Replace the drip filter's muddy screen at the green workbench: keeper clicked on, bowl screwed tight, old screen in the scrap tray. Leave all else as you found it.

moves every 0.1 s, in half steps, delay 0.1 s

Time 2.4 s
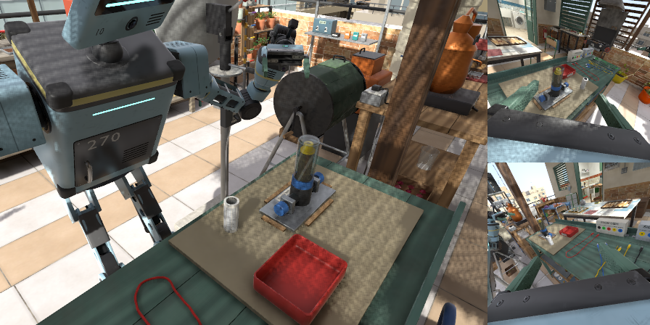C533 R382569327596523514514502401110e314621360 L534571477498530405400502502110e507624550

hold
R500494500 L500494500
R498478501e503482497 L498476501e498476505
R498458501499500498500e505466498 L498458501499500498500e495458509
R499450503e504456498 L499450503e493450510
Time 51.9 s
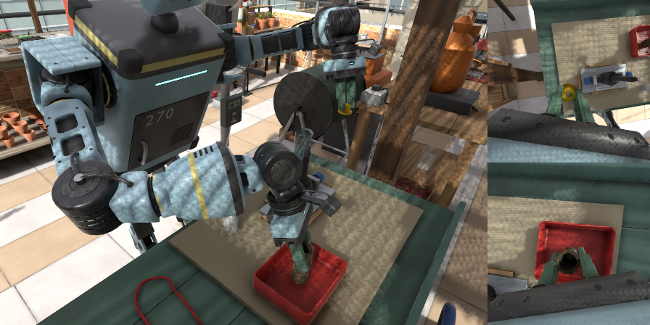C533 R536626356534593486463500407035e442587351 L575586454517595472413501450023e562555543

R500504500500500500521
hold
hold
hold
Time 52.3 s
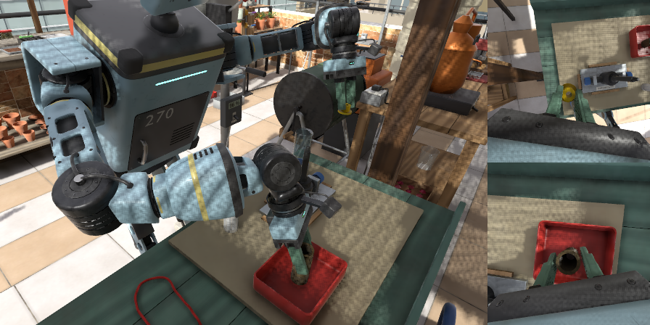C533 R536627356534593486463500407051e442587351 L575586454517595472413501450023e562555543

hold
hold
R500474500500498500500
R499448503500494500500
R493426510501492502500
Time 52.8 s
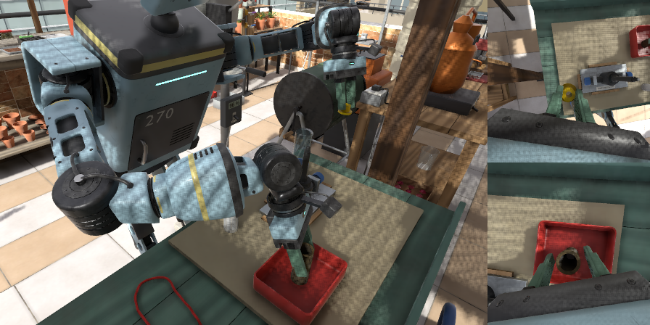C533 R536625356534593487463500407056e442586351 L575586454517595472413501450023e562555543

R480424520502490504500
R460446542501490502500
R438482562501490502500
R429502571501490502500
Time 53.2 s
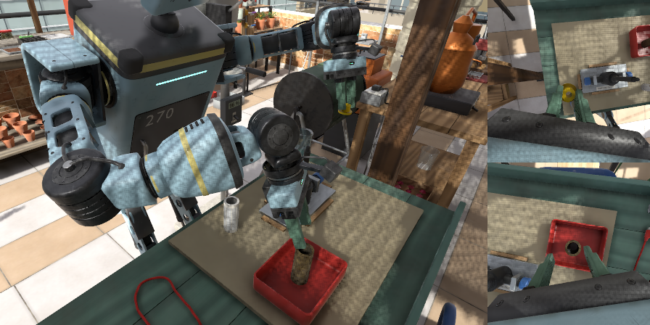C533 R531611361534593489470500405056e440580349 L575586454517595472413501450023e562555543

R427506572501490502500
R427506572502490504500
R428506574502490504500
R429506573502490504500
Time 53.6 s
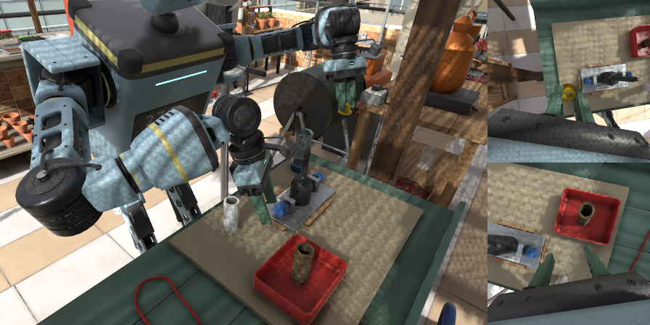C533 R513611378533594492478500402056e431583346 L575586454517595472413501450023e562555543

R431508568502492504500
R446506555501492502500
R462504539501494502500
R480504520
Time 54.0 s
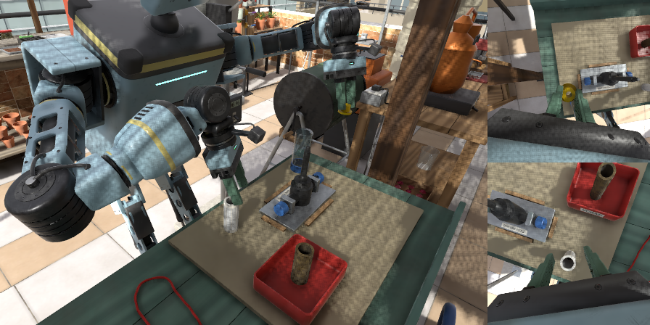C533 R501612390533594494484500401056e429585345 L575586454517595472413501450023e562555543

R494502507
hold
hold
R498518496500500500496
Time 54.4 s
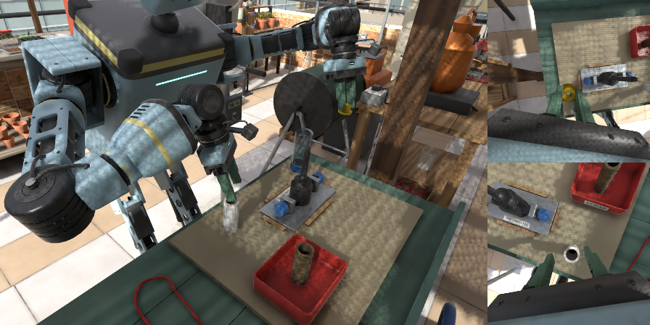C533 R499613393532595495485500401056e428585345 L575586454517595472413501450023e562555543

R498536495
R498552496
R499556498
R500548500
